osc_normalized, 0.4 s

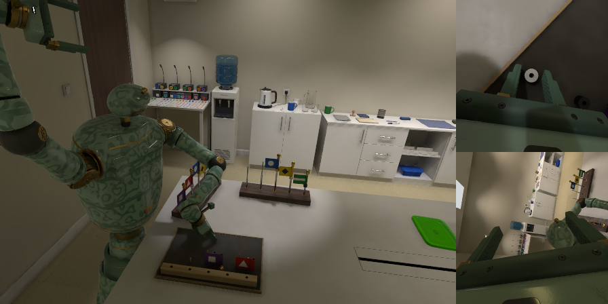R 207 -246 894, 25 95 -21, 46 -31 -84, 110. L 423 112 24, 35 40 -85, 75 -66 0, 37. Base. Camera 901 -795 901, -38 83 -40, 90 43 3

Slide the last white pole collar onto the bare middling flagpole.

[0.000, 0.000, 0.000, 0.000, 0.000, 0.000, -1.00, 0.003, 0.001, -0.004, 0.000, 0.000, 0.000, 1.00, 0.000, 0.000, 0.000]
